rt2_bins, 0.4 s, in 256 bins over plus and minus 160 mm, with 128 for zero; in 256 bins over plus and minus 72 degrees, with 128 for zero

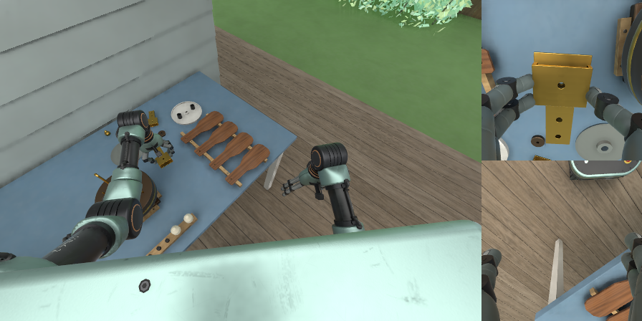R 358 -270 179, 0 0 -100, 0 100 0, 126, tips 0 -75 146, 12 74 147, -12 74 147. L 576 289 148, 3 -2 -100, -52 85 -4, 52, tips 0 34 145, 12 -35 146, -12 -35 146. Base. Camera 120 -7 850, 50 -5 -87, -10 -99 0

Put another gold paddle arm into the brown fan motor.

0 128 128 128 128 128 128 0 128 128 128 128 128 128 128 128 128 131 153 141 127 128 187 181 128 128 128 128 128 128 128 128 128 128 128 128
